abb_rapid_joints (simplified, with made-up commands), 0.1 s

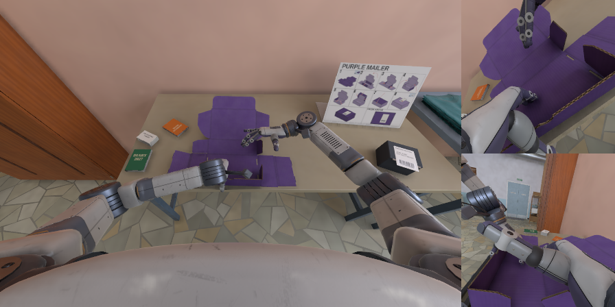R joints 43 37 -48 76 118 -73 -50, 513 -107 880, -39 49 -78, 34 86 37, 71, tips 123 19 41, 22 101 126, 3 108 129, -14 101 124, -39 125 83. L joints 38 27 -73 118 15 -92 72, 423 31 803, -9 1 -100, -99 6 10, 96, tips 15 8 122, 21 -104 125, 4 -106 125, -12 -106 121, -28 -103 103. Torso joints 701. Base. Head 0 54. Camera 121 0 1403, 58 0 -81, 0 -100 0
T_ROB_R: MoveAbsJ [42.9,36.6,-47.9,75.5,118.4,-72.5,-50.0], v10, fine, tool0;
T_ROB_R: g_MoveTo 70.5;
T_ROB_R: Set_thumb [123.3,18.9,41.0];
T_ROB_R: Set_index [21.8,101.1,125.7];
T_ROB_R: Set_middle [3.3,107.9,128.7];
T_ROB_R: Set_ring [-14.4,100.9,123.9];
T_ROB_R: Set_little [-38.9,125.2,82.6];
T_ROB_L: MoveAbsJ [38.3,26.6,-73.0,117.7,14.6,-92.3,72.4], v10, fine, tool0;
T_ROB_L: g_MoveTo 96.0;
T_ROB_L: Set_thumb [15.3,8.3,122.4];
T_ROB_L: Set_index [21.1,-104.2,124.7];
T_ROB_L: Set_middle [3.9,-106.4,125.1];
T_ROB_L: Set_ring [-12.3,-106.3,121.2];
T_ROB_L: Set_little [-28.2,-103.1,103.0];
Set_torso [700.9];
Set_base [0.0,0.0,0.0];
Set_head [0.0,54.3];

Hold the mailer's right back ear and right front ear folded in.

T_ROB_R: MoveAbsJ [43.0,36.4,-47.9,75.1,118.4,-72.7,-50.1], v20, fine, tool0;
T_ROB_R: g_MoveTo 64.2;
T_ROB_R: Set_thumb [123.5,18.9,41.1];
T_ROB_R: Set_index [22.0,103.6,124.8];
T_ROB_R: Set_middle [3.3,93.9,129.6];
T_ROB_R: Set_ring [-13.4,86.9,124.9];
T_ROB_R: Set_little [-39.0,125.3,82.5];
T_ROB_L: MoveAbsJ [38.1,26.4,-72.7,116.3,17.1,-91.8,71.6], v60, fine, tool0;
T_ROB_L: g_MoveTo 95.6;
T_ROB_L: Set_thumb [16.3,8.3,122.4];
T_ROB_L: Set_index [21.2,-106.0,124.5];
T_ROB_L: Set_middle [5.1,-100.7,127.4];
T_ROB_L: Set_ring [-12.2,-106.5,121.1];
T_ROB_L: Set_little [-28.3,-104.2,102.4];
Set_head [-0.2,54.3];
